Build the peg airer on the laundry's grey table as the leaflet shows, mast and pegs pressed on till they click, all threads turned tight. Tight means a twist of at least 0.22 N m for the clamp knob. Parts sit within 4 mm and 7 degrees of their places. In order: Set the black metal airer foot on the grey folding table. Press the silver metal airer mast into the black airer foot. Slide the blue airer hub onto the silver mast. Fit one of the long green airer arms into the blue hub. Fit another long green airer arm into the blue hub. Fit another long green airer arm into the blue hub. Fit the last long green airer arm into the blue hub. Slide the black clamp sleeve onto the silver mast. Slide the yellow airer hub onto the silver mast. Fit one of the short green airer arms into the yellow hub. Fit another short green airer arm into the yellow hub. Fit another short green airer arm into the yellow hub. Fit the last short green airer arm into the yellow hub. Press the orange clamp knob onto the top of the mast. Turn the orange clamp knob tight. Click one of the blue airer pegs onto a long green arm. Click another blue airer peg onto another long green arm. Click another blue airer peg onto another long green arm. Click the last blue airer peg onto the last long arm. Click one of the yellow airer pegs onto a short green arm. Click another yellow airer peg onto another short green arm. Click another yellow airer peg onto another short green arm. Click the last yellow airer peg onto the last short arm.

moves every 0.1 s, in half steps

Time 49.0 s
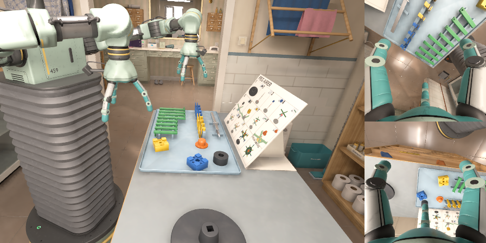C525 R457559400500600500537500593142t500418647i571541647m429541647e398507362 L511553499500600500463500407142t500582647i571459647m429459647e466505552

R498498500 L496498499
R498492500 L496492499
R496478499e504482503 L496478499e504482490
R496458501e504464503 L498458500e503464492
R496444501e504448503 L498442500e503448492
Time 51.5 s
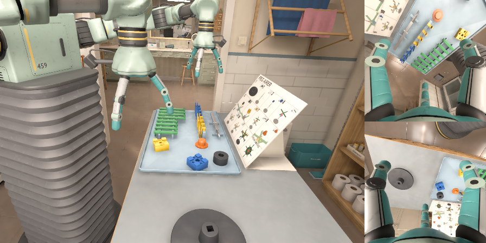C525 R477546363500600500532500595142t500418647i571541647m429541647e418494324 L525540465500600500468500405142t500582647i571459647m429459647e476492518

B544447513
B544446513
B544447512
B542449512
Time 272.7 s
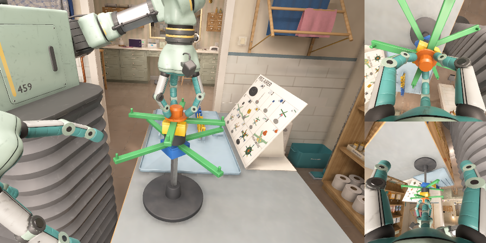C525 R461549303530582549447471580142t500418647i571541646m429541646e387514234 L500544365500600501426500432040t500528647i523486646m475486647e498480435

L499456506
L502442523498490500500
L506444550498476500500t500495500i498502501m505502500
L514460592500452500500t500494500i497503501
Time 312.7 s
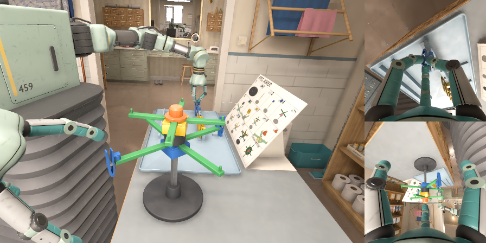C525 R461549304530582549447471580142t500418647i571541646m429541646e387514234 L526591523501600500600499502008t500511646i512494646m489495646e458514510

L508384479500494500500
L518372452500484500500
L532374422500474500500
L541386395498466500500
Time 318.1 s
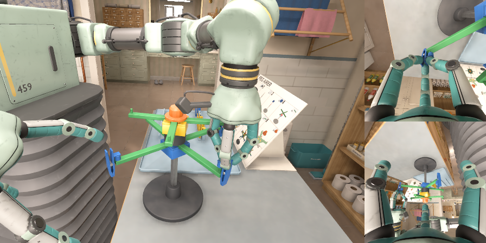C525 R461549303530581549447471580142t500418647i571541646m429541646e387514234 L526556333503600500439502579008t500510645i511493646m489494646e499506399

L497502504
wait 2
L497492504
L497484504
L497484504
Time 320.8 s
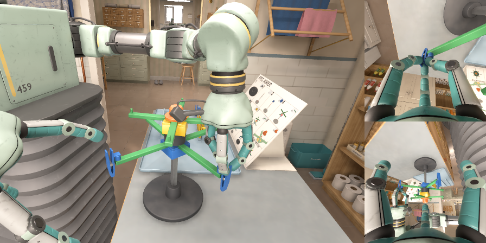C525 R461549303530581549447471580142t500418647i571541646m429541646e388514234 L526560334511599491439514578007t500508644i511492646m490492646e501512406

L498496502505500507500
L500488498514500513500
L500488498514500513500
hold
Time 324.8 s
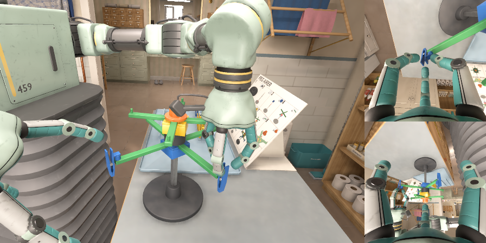C525 R461549303530582549447471580142t500418647i571541646m429541646e387514234 L524556332505600498445504583027t500521647i519489646m481489646e499506400

L495398542498512500500t500501500
L495396578500524498500
L495410613500536498500e515448602
L498434640500546498500t500501500
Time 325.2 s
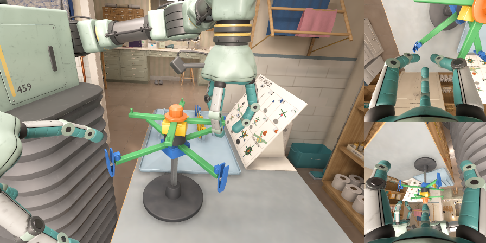C525 R461549303530581550447471580142t500418647i571541646m429541646e387514234 L523540342506600497455505589028t500521647i519489646m481489646e501495411

L498456654500550498500
L499474660500554498500
L496488662502554498500
L496498662502554498500
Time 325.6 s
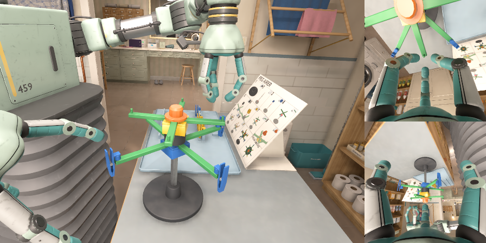C525 R461549303530581549447471580142t500418647i571541646m429541646e387514234 L524534369506600495485506599028t500522647i519489646m481489646e502492439

L496506662502554498500
L498510662500554498500
L498516662500554498500
L498520662500554498500
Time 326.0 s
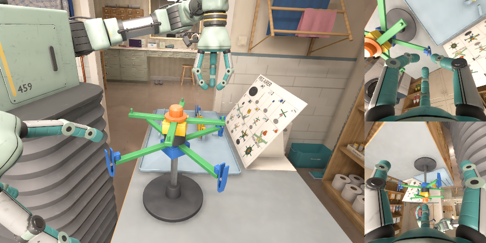C525 R461549303530581549447471580142t500418647i571541646m429541646e387514234 L524536397506600493518506598028t500522647i519489646m481489646e495493465

L499526660502554498500
L499530660503554496500
L499532658501554496500
L497534656501554496500
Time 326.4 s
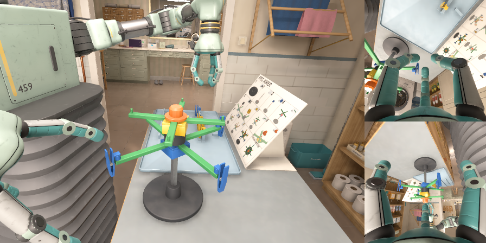C525 R461549303530581549447471580142t500418647i571541646m429541646e387514234 L525541425505600492549505587028t500522647i519489646m481489646e483497487

L497538656500554498500
L498542654502552498500
L500546654503552496500
L500550652503552496500
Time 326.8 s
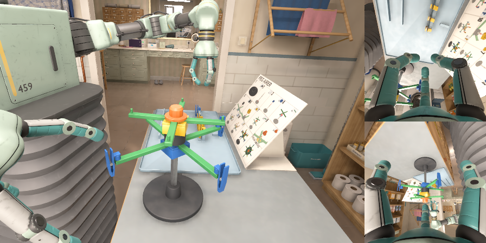C525 R461549303530582549447471580142t500418647i571541646m429541646e387514234 L525547449504599490571504571028t500522647i519489646m481489646e469502502

L498552652501552496500
L498556650501552496500
L499560648501552496500
L497564644503550496500
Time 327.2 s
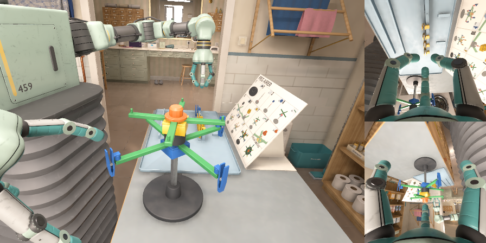C525 R461549303530582549447471580142t500418647i571541646m429541646e387514234 L525557475503599489589503545028t500522647i519489646m481489646e458507510

L498570642503550496500
L499578636503548496500
L498584628501546496500
L498588607501538496500
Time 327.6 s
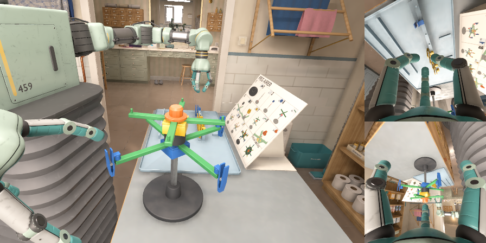C525 R461549303530582549447471580142t500418647i571541646m429541646e387514234 L526572502501599489599501514028t500522647i519489646m481489646e455511512

L497588585503530496500
L497574552502518498500
L498556526
L499532508
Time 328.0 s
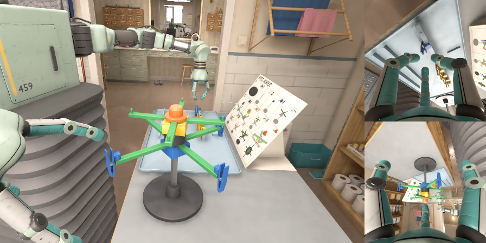C525 R461549304530582549447471580142t500418647i571541646m429541646e387514234 L526586514500599489600500501028t500522647i519489646m481489646e457514511

hold
hold
hold
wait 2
L496496497
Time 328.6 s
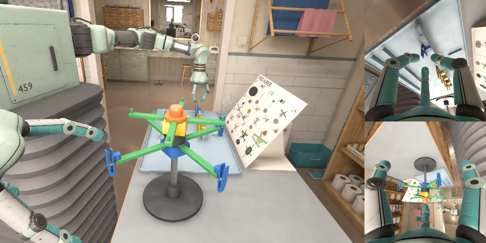C525 R461549303530582549447471580142t500418647i571541646m429541646e387514234 L526588514500599489600500501028t500522647i519489646m481489646e458515511

L497496495
hold
hold
hold
L496506499
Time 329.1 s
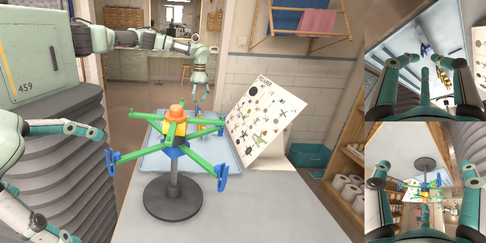C525 R461549303530582549447471580142t500418647i571541646m429541646e387514234 L526588514500599489600500501028t500522647i519489646m481489646e457515511

L496516499
L496526499
L496530499
L496530499
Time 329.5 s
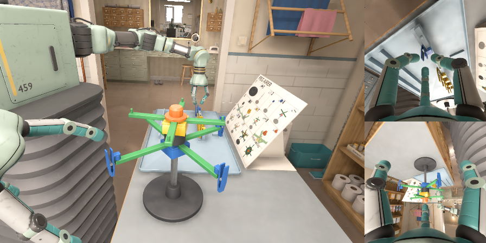C525 R461549303530582549447471580142t500418647i571541646m429541646e387514234 L526593514500599489600500501028t500522647i519489646m481489646e458516510

L496524499
L496514499
hold
hold
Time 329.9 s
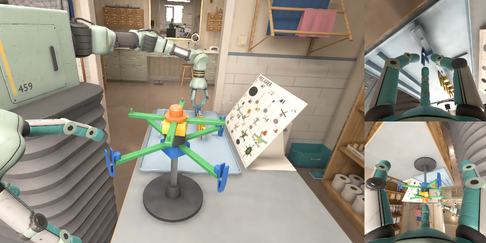C525 R461549303530582549447471580142t500418647i571541646m429541646e387514234 L526596514500599489600500501028t500522647i519489646m481489646e458517510

Lt500496500i497502500m503502500
Lt500495500i496502500m504502500
Lt500495500m504502500
Lt500495500i496502500m504502500
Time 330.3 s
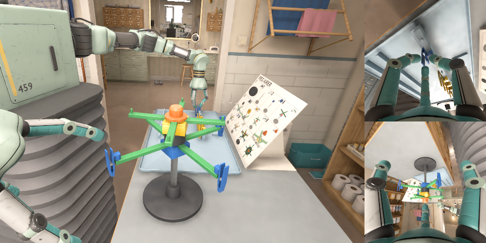C525 R461549303530582549447471580142t500418647i571541646m429541646e387514234 L526596514500599489600500501021t500518647i516491646m484491646e458517510

Lt500495500i496502500m504503500
Lt500495500i496502500m504503500
Lt500495500i496502500m504503500
Lt500499500i499501500m501501500
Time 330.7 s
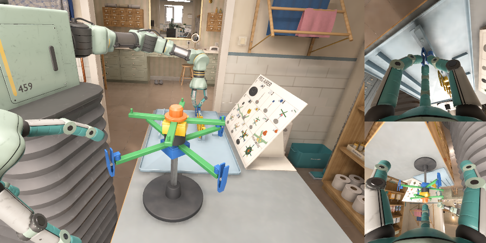C525 R461549303530582549447471580142t500418647i571541646m429541646e387514234 L526596514500599489600500501013t500513647i513492647m487493647e458517510

Lt500495497i493504496m507504496
Lt500490494i487508492m513507492
Lt500487492i484509489m517509489
Lt500488494i485509491
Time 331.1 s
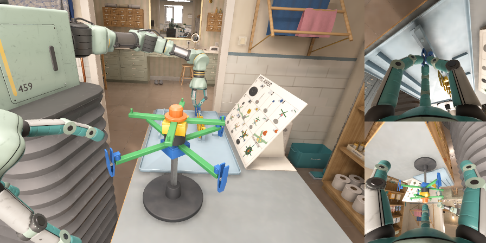C525 R461549303530582549447471580142t500418647i571541646m429541646e387514234 L526596514500599489600500501009t500511646i512493646m489494646e458517510

Lt500489494m515508491
hold
Li485508491
hold
L498492498
L498472498
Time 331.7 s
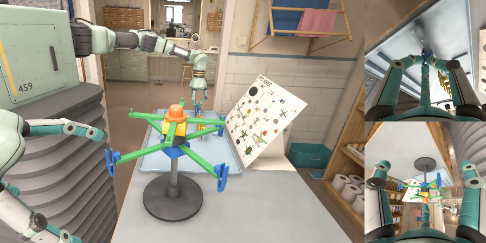C525 R461549303530582549447471580142t500418647i571541646m429541646e387514234 L526596514500599489600500501009t500511646i512493646m489494646e458517510

L496446497
L493410491500502498500
L488382478500506500500
L477370447502514500500
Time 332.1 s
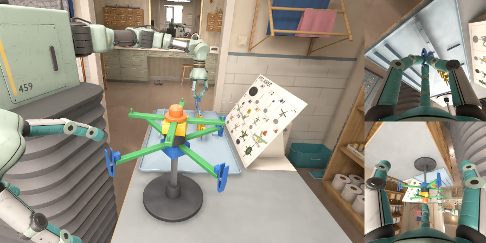C525 R461549304530582549447471580142t500418647i571541646m429541646e387514234 L525583513501599489600499500009t500511646i512493646m489494646e455514512

L462376416502520500500
L450392388502528500500
L443406372502532500500
L437422363502534500500
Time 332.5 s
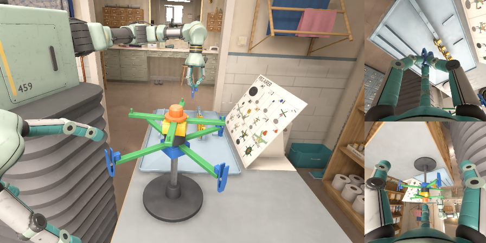C525 R461549303530582549447471580142t500418647i571541646m429541646e387514234 L516562493500600491598499482009t500511646i512493646m489494646e449511515

L436434357502536502500
Re504500499 L432444354502536502500e518478491
L433450350502538502500
L431456348502538502500
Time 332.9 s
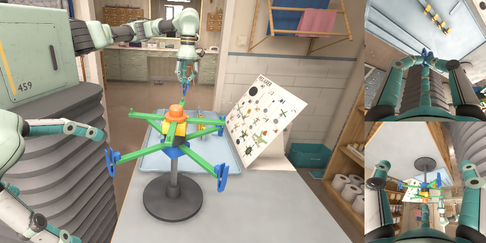C525 R461549303530582549447471580142t500418647i571541646m429541646e388514234 L505553468498600493592499462009t500511646i512493646m489494646e450508514

L431462346500540502500
L429468346500540502500e575464454
L429474346500540502500e585458444
L429480346502538502500
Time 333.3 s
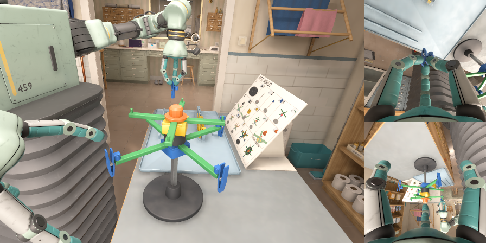C525 R461549303530582549447471580142t500418647i571541646m429541646e388515234 L493547442496600496581500441009t500511646i512493646m489494646e462502507

L430484344502538502500
L428492343500540502500
L429500346500540502500t500490495m516507491
L433512358500536502500
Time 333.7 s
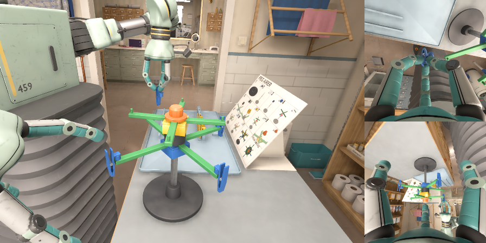C525 R461549303530582549447471580142t500418647i571541646m429541646e388515234 L482546416496600498565502424009t500511646i512493646m489494646e481495489

L440522376500530502500
L456532413498522502500
L472538449498514502500
L485528479
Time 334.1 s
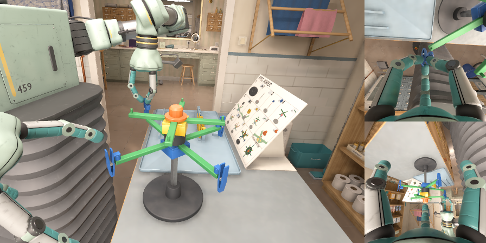C525 R461549303530581549447471580142t500418647i571541646m429541646e387514234 L475552401495600499555502417009t500511646i512493646m489494646e494495470

L493514495
hold
hold
hold
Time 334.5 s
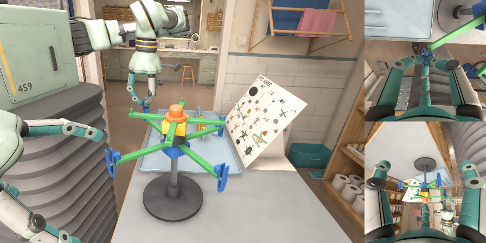C525 R461549303530582549447471580142t500418647i571541646m429541646e387514234 L474553401495600499555502416009t500511646i512493646m489494646e494497469

hold
hold
L497498504i484507491
L499500506
hold
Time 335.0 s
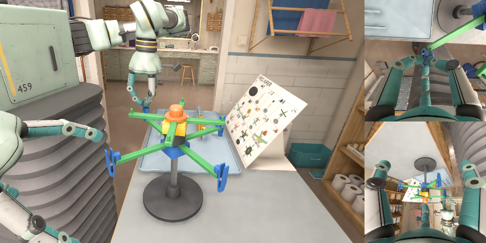C525 R461549303530582549447471580142t500418647i571541646m429541646e387514234 L474553401495600499555502416009t500511646i512493646m489494646e494497469

hold
L498498502
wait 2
L500502500500498500500
L502506498
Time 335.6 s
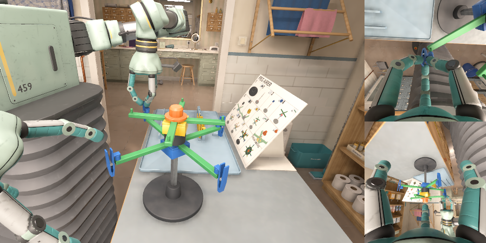C525 R461549303530582549447471580142t500418647i571541646m429541646e387514234 L475553401495600499555502416009t500511646i511493646m489494646e494497469

L502508498
L500510500
L500512502
L498512502
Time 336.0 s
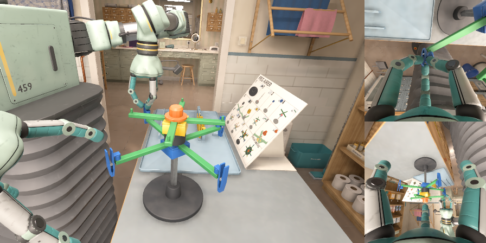C525 R461549303530582549447471580142t500418647i571541646m429541646e387515234 L475555400495600499555502417009t500511646i511493646m489494646e495498469

L498508502
hold
hold
hold
L500506502502500502500t500485492i478511485m522510485
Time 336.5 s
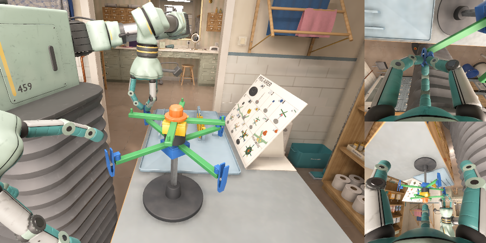C525 R461549303530582549447471580142t500418647i571541646m429541646e387514234 L475557400495600499555502417009t500511645i511493646m489494646e495499469

L500514500503500505500t500483490i475513482m525512483
L500518500505498505500m525512482
L500520498507498505500m525513482
L500516498509500506500i475514481
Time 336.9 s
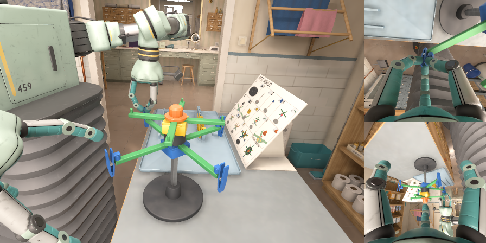C525 R461549303530582549447471580142t500418647i571541646m429541646e387515234 L475559400492600502556506417007t500508644i511492645m489492646e496500467

L503512496509500508500t500486492
L502510498507500505500
L500508498
L497496504493500495500
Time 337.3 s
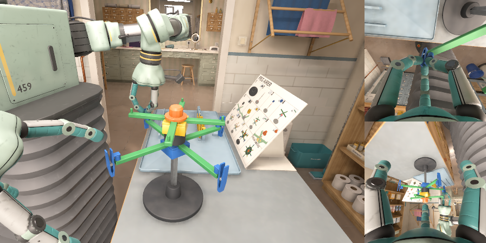C525 R461549303530582549447471580142t500418647i571541646m429541646e388515234 L475560400489599506556511418007t500508644i511492645m489492646e497501465

L495486507486500489500
L495486507486500489500
hold
hold
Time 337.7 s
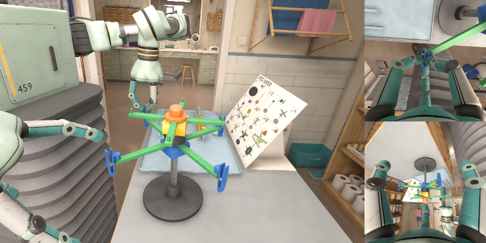C525 R461549303530582549447471580142t500418647i571541646m429541646e387515234 L475558400494600500556503417007t500510645i511493645m489494645e495500469

hold
L494500501500498500500e500494500
L490504498500494500500
hold
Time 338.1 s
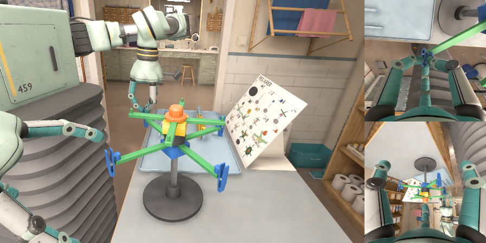C525 R461549303530582549447471580142t500418647i571541646m429541646e387515234 L475559400494600499557503418007t500510645i511493645m489494645e495500468

Li474512482m526511482
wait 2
L498500502
L498502502t500488493i480510487m520509487
Lt500496498i493504496m507503496
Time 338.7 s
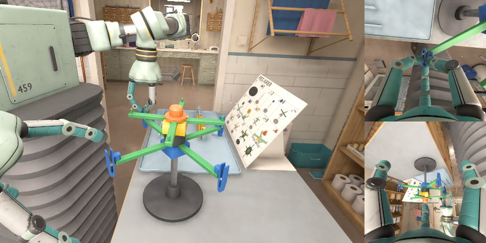C525 R461549303530582549447471580142t500418647i571541646m429541646e387515234 L474559399494600499558503419008t500510645i511493645m489493645e496500468

Lt500501500i501500500m499500500
Lt500502500i502499500m498499500
Lt500503500i502499500m498499500
Lt500504500i503498500m497498500
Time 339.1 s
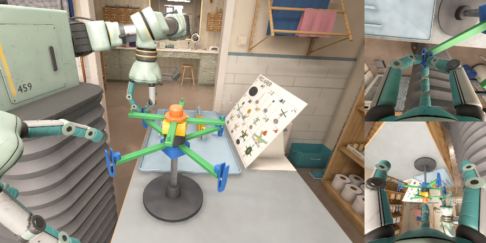C525 R461549303530582549447471580142t500418647i571541646m429541646e387515234 L474559399494600499558503419013t500512645i514492646m487492646e496500468

Lt500511501i506496500m494496500
Lt500513502i506497501m495497501
Lt500513503i503499501
Lt500511503i501500501
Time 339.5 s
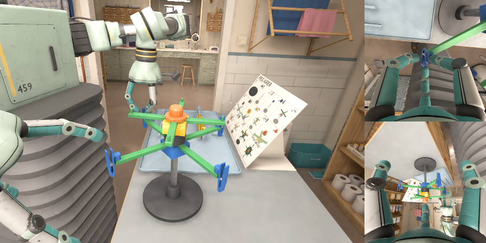C525 R461549303530582549447471580142t500418647i571541646m429541646e387515234 L474559400494600499558503419026t500520645i519489646m482489646e496500468

Lt500509502
Lt500506501
Lt500502501
Lt500496500
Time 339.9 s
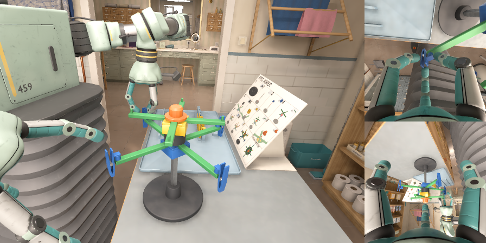C525 R461549303530582549447471580142t500418647i571541646m429541646e387515234 L474559399494600499558503419032t500529648i519489647m481489647e496500468

Lt500494499
Lt500494499
L497494504t500495499
L499478504
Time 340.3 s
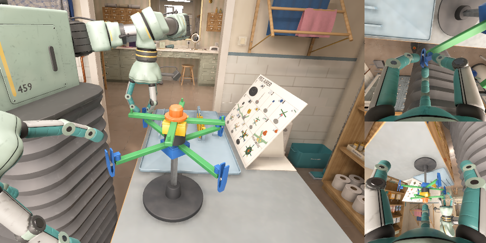C525 R461549303530581549447471580142t500418647i571541646m429541646e387515234 L474559399494600499558503419029t500524647i519489647m481489647e496500468

L501460506500498500500t500496499
L511452516498492500500
L527456533500484500500t500501500
L553474560500472498500t500501500
